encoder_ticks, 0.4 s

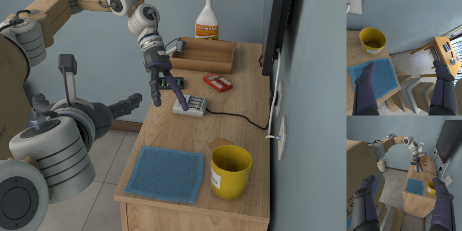R joints 116 41 -88 114 -17 38 -162, 291 10 1282, -23 92 -33, 97 23 -2, 126, tips 0 -74 146, 0 74 147. L joints 92 98 -82 123 -48 27 -151, 359 343 1060, 45 -65 -61, -33 -76 57, 126, tips 0 75 146, 0 -74 147. Torso joints 508. Camera 512 -476 1633, -14 79 -59, 98 19 1
3371,2519,1052,3340,1859,2479,202,126,0,-74,146,0,74,147,3092,3163,1112,3449,1506,2351,334,126,0,75,146,0,-74,147,508

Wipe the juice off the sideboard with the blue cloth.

3369,2519,1056,3342,1857,2477,202,126,0,-74,146,0,74,147,3119,2899,872,3385,1467,2027,472,126,0,75,146,0,-74,147,509
